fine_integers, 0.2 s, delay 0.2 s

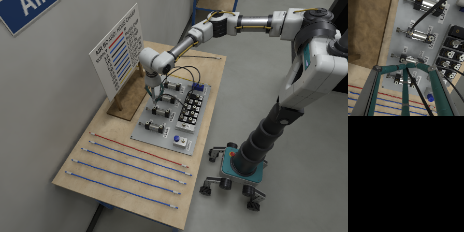R 639 45 977, 0 0 -100, -97 24 0, 1, tips 0 -6 199, 8 3 200, -7 2 200. Base. Camera 327 669 1841, 18 -53 -83, -95 -30 -1
63888,4518,97720,-19317,24769,34,112,0,-589,19856,762,255,19990,-678,158,20014,0,0,0

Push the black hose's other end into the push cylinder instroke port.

63763,4553,97800,-19286,24791,21,0,0,-135,19732,-412,-248,19573,436,-255,19603,-2,4,1
